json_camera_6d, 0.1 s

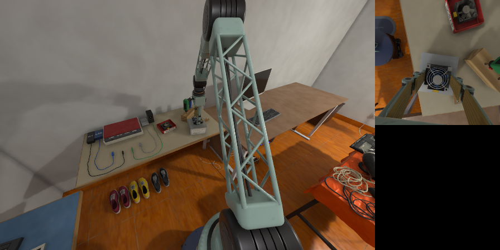R 86 -55 1112, 0 77 64, -18 -63 76, 79. Camera 796, 0 -77 -64
{"arm": {"position": [0.086, -0.055, 1.112], "rotation": [-0.984, 0.115, -0.135, -0.177, -0.628, 0.758], "gripper": 0.079}}

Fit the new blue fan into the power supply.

{"arm": {"position": [0.086, -0.051, 1.115], "rotation": [-0.984, 0.115, -0.135, -0.177, -0.629, 0.757], "gripper": 0.060}}
